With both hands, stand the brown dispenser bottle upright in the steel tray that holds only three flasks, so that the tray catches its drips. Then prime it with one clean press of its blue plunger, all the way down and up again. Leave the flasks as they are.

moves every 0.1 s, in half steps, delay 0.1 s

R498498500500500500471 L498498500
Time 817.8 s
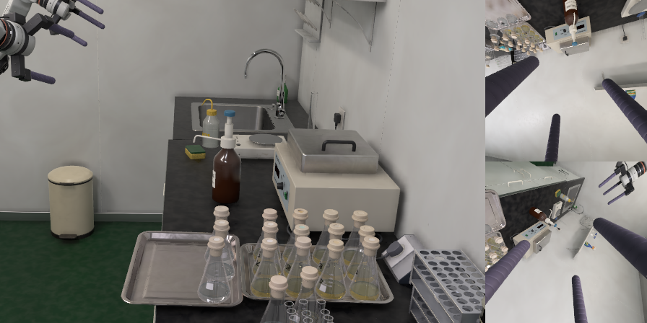C518 R390555611533534588412476542116e317593498 L385558749589545489508508599116e275599799

R505502512500502502500 L504510502502502500500
R515510527502506506500 L512528503506504498500
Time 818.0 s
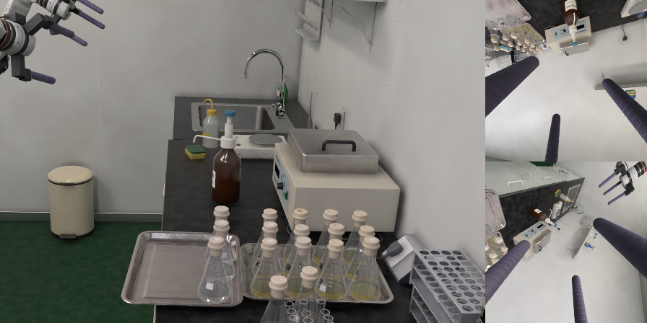C518 R390555612533534588413476542115e317593498 L385558749589545489508508599116e275599799

R530520551504512508500 L524548507512506497500
R543528568505516512500 L535566510516510497500
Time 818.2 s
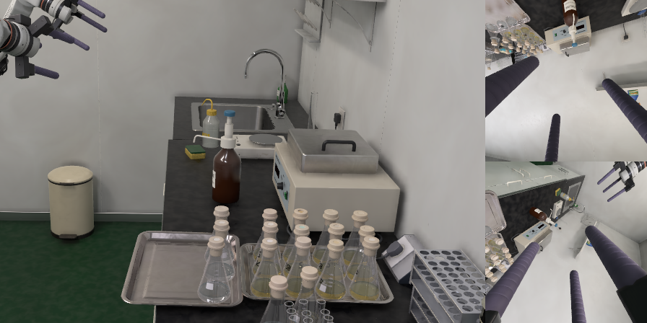C518 R393556616534534587415473544087e320593498 L388562749589544489510504599116e275601799

R550530578505518514500 L539576512518512497500
R550532582505520516500 L541578514518510497500
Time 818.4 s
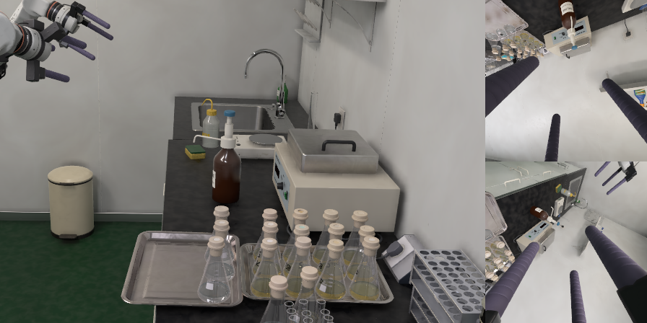C518 R398560624538535586419467549087e325591500 L392571751589545488515498599116e273604799

R550532582507522516500 L539580512518512495500
R550532580507522514500 L539578510520512495500
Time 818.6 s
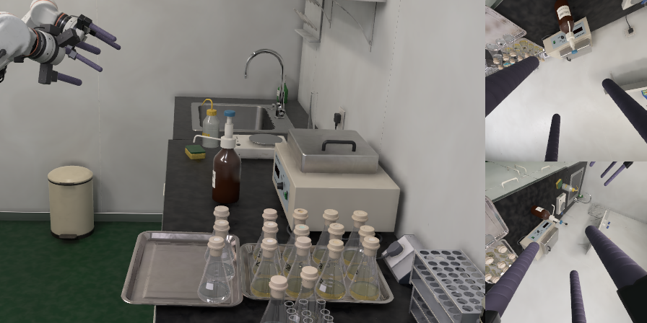C518 R404564633542536583425461554087e333588504 L397580752589545487519490598116e272608799

R550532578507522516500 L539578510520512497500
R552532578507522516500e577478558 L541578510520512497500
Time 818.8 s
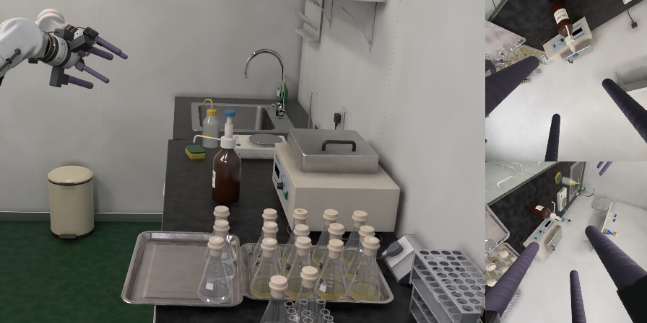C518 R410568643546537581432456559087e341586509 L402589754589544487523482596116e270611798

R552534578507522516500 L541578512520512495500
R552536578507524518500 L543580510522514495500
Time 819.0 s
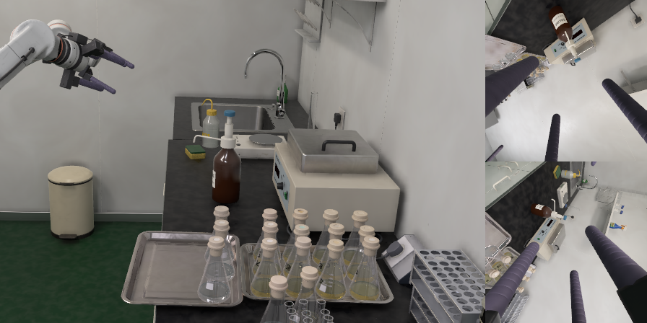C518 R416571652550538578440450563087e349583515 L407598755589544486527475593116e269612798

R552532578507524518500 L543580510522514497500
R552532578507524518500 L541578510522514497500
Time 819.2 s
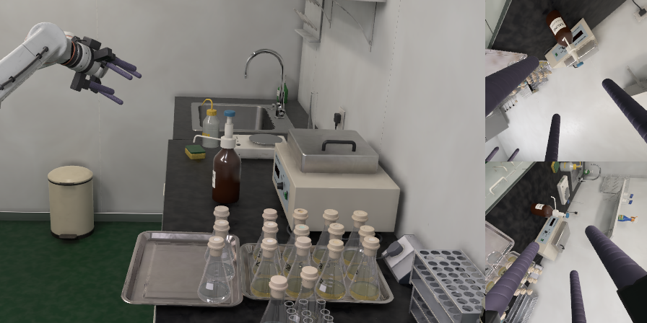C518 R421576661554540574450445567087e357580522 L412607756588544485532467589116e269612798

R552534576507526520500 L540576508524514495500
R552534576507528520500 L542576508524514495500
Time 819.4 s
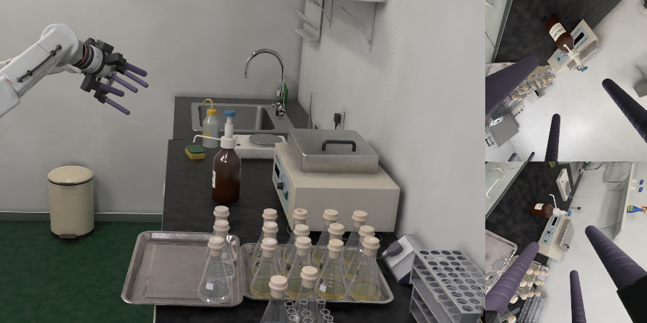C518 R427580670557543570460440569087e364578531 L417616758588545484537459583116e270611798

R552534576507528520500 L544578508526514495500
R552536574509528520500 L544576508526516495500
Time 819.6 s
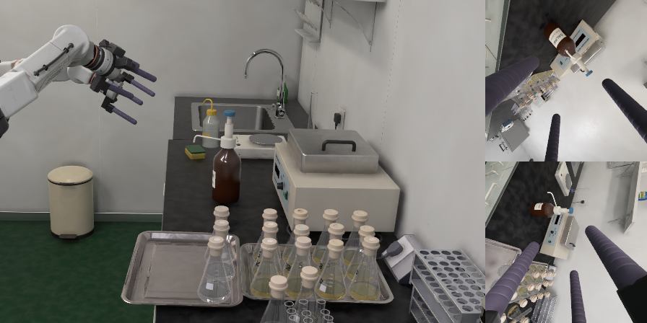C518 R433584679561546565473436571087e370575541 L422625759588545483540450577116e272609799

R549536570509528520500 L542572506526516495500
R547534564507528522500 L542570504526516495500
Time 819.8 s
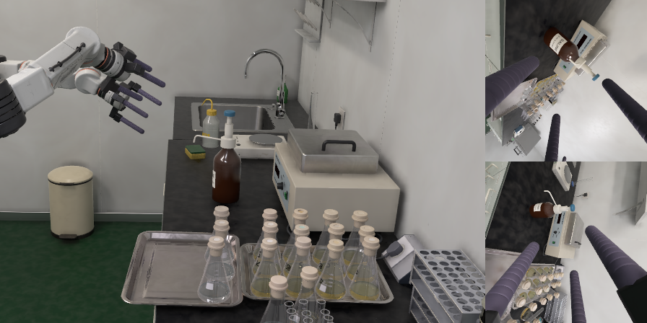C518 R439588688563549560486432572087e375574552 L427635760587545482544442569116e276606799

R543530560507530522500 L542566504528516495500
R541530558509530520500 L540562504528516495500
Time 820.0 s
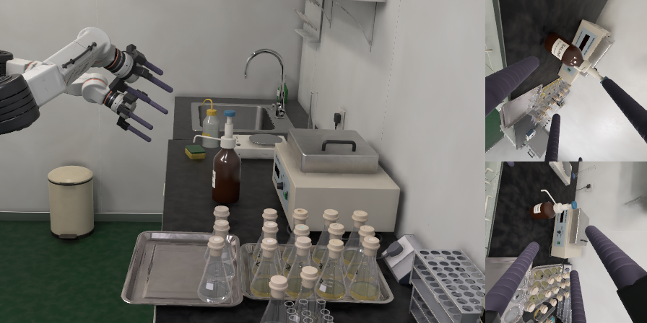C518 R444592695565553554499429571087e379573563 L433643761587545481547435559116e281603800

R539530554509528520500 L538558502526516495500
R538530548509528522500 L538554502526514497500
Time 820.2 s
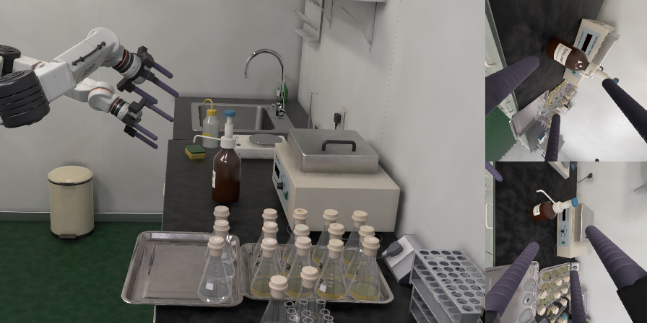C518 R449596702566557549512428568087e381573574 L437650762587546480549428549116e288599799

R534528544507528522500 L538550500526514497500
R530528541507528522500 L538546498526516495500
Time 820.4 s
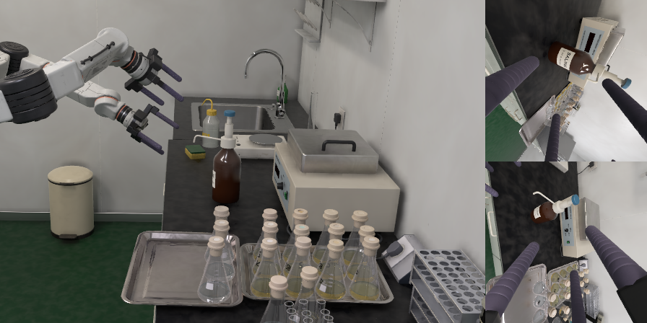C518 R453599708566562544526427564087e382574584 L442657762586547480551423539116e295596799

R528526537509528520500 L536542500526516495500
R528524533509528520500 L534536498526516495500
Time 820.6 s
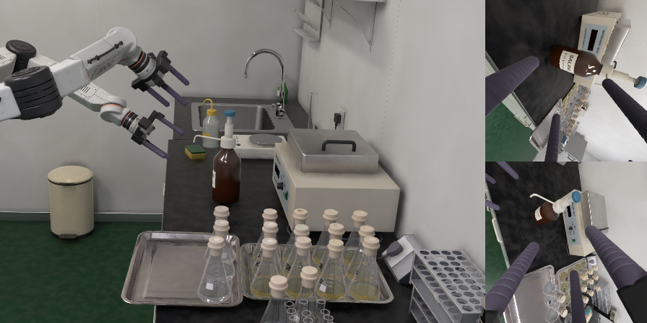C518 R457603713565566538539429558087e382574594 L446662762586547479552419527116e301594797

R523524527507528522500 L534532494528516495500
R519522523507526522500 L534530494528514495500
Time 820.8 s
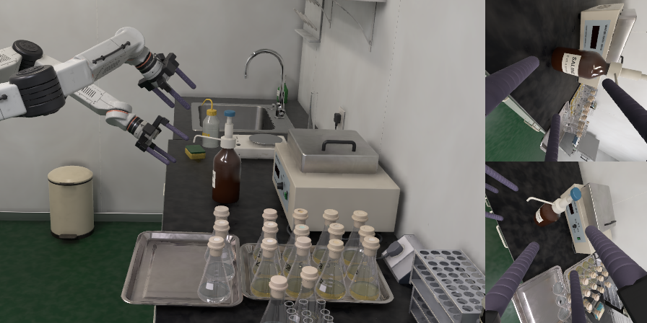C518 R460606717563570533550431551087e381575604 L451666762585548478552416515116e307594796

R517522517509526520500 L532526494526514495500
R515520511507526518500 L530520493524514497500
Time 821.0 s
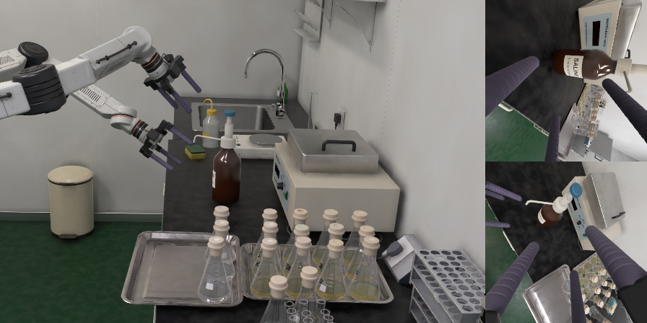C518 R462609720560575529561434544087e379577613 L455670762585549479551414503116e313595794

R510516508505520514500 L528514493520512497500
R506512506504512510500 L524510493514508497500
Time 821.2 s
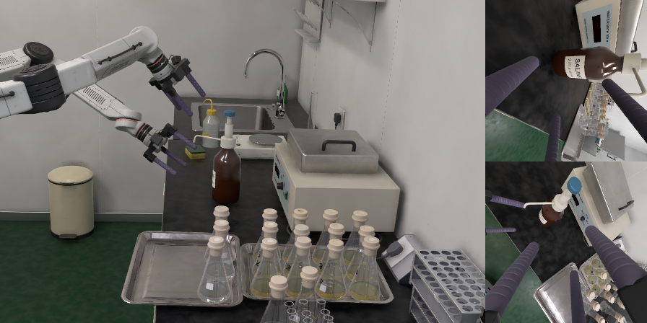C518 R464611721557578525570438536087e377578621 L458672762584550478549413493116e318595792

R502508500502506504500 L514506493
hold
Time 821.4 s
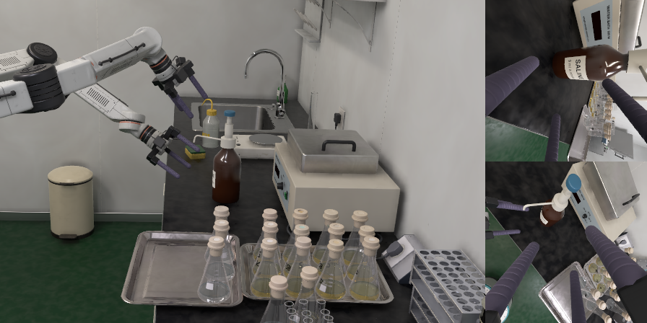C518 R465613722555580524573440533087e375579626 L461674761584550478548413488116e321595790

R496498496502502500500
hold
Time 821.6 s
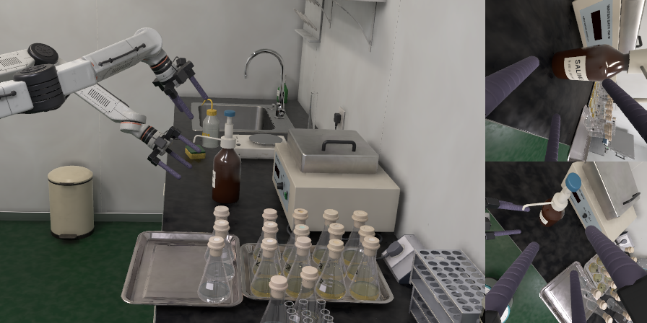C518 R465613722555580524573440532087e374579626 L461674761584550478549413488116e322595790

R498498498500500500500
R498498496
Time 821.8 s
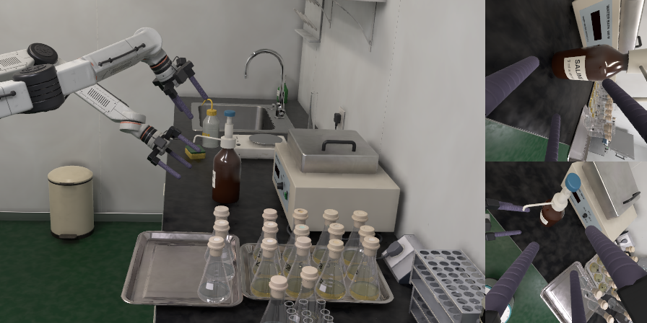C518 R465613722555580524574440531087e374579627 L461674761584550478549413488116e322595790

hold
L496496496
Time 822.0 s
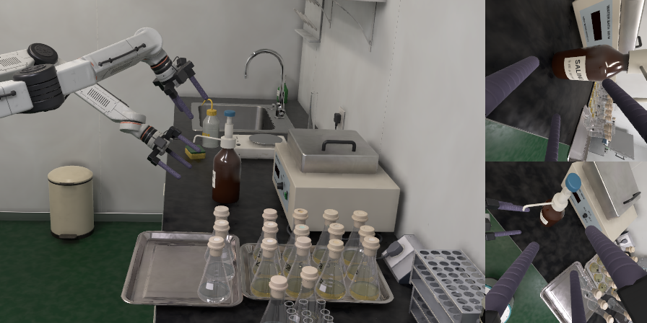C518 R465613722555580524574440532087e374579627 L461674761584550478549413488116e322595790

R496496496 L496494496
hold
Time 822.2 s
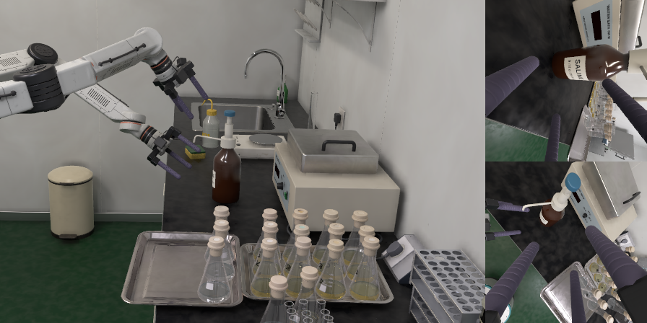C518 R465613722555580524573440532087e374579627 L461674761584550478549413488116e322595790

hold
hold
L514500493
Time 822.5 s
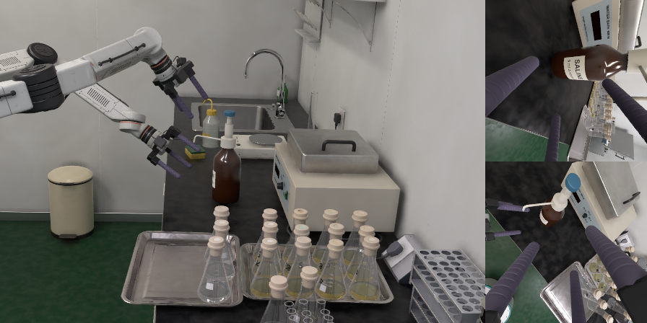C518 R465613722555580524573440532087e374579627 L461674761584550478549413488116e322595790

L529502487502502500500
L543504482
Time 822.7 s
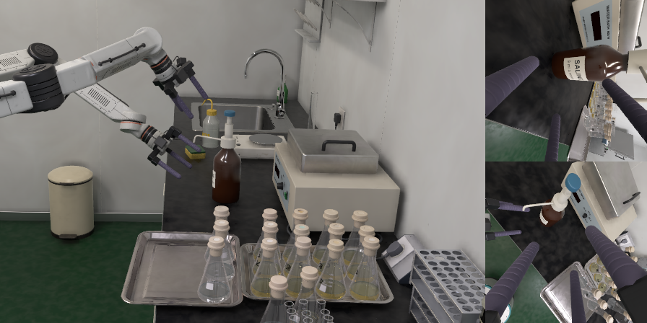C518 R465613722555580524573440532087e374579627 L462674761584550478549413488116e323595790

L553504481500502500500
L559506479500502500500
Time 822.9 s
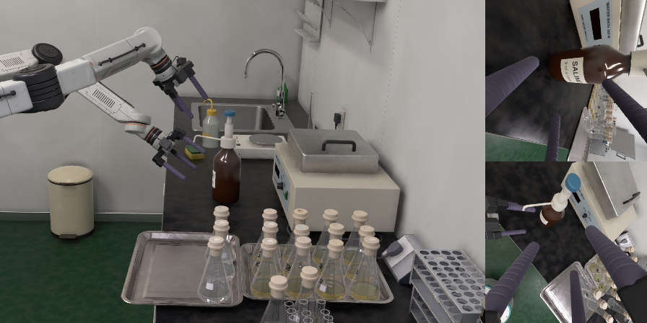C518 R465613722555580524573440532087e374579627 L467675759584550478549414487116e329595787

L559504479500502500500
L553504481
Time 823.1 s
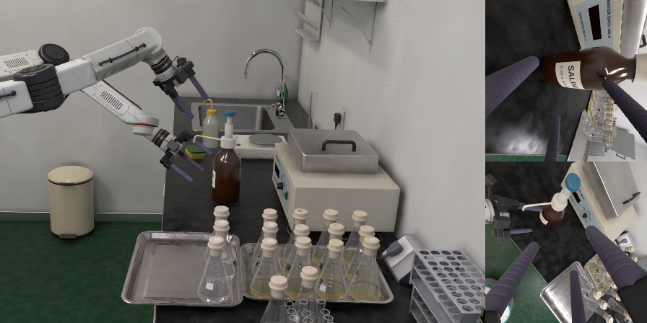C518 R465613722555580524573440532087e374579627 L474676757583550477548414487116e336594782

L547500484
L535500486
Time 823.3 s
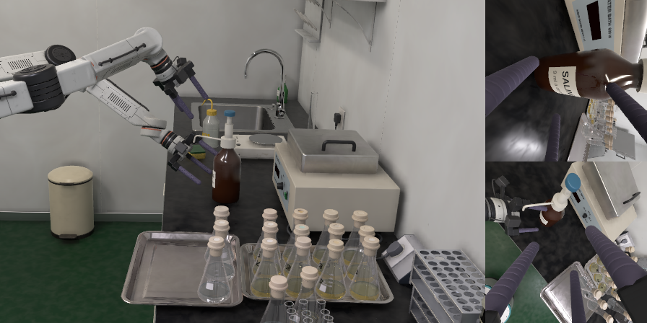C518 R465613722555580524573440532087e374579627 L481677755583550476549414487116e343594776

L523498489502500498468
L510498494
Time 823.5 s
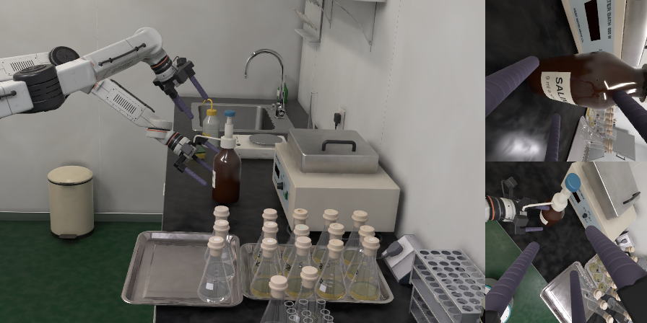C518 R465613722555580524573440532087e374579627 L486677754583550476549414487116e347594772

L502496498
L500496498
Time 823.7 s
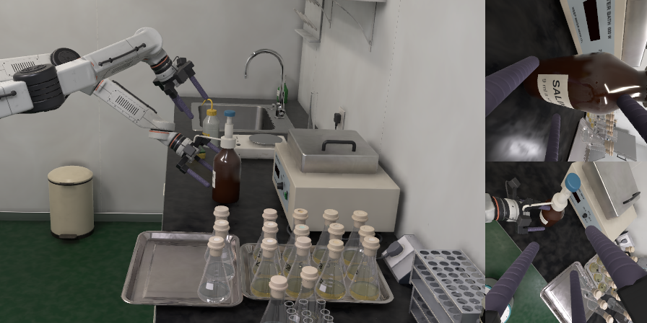C518 R465613722555580524573440532087e374579627 L487677753583550476548413486114e349595771

hold
hold
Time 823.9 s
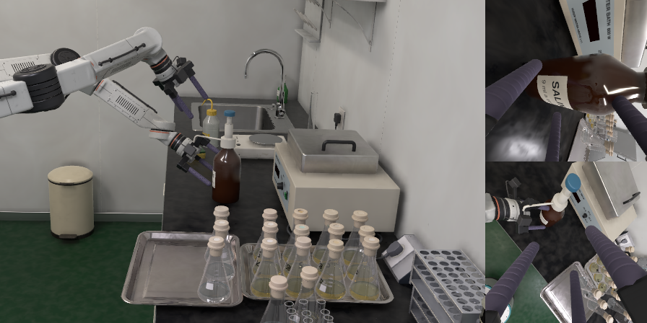C518 R465613722555580524573440532087e374579627 L487677754583550476548413486105e349595771

hold
hold
hold
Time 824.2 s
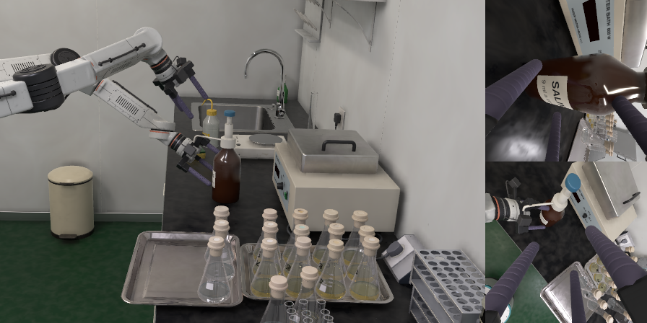C518 R465613722555580524573440532087e374579627 L487677754583550476548413486105e349595771

hold
L491496486498500502500
L483496475
